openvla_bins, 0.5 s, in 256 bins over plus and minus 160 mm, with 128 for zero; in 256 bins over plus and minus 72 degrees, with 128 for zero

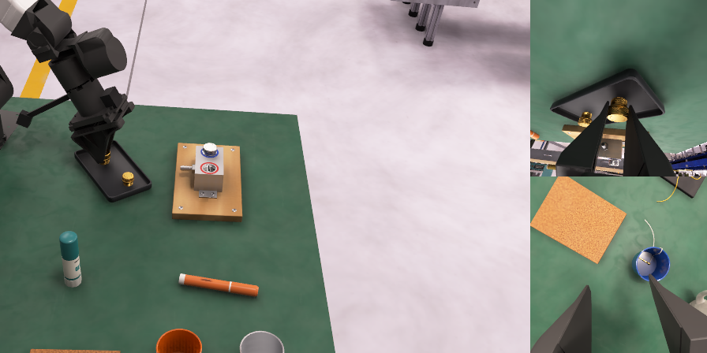R -301 279 666, 26 64 72, 70 39 -60, 75. L -301 -42 1186, 37 77 52, 17 -61 77, 25. Camera 776, 11 -77 -63

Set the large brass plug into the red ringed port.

128 128 128 128 128 128 255 167 106 90 131 113 115 51
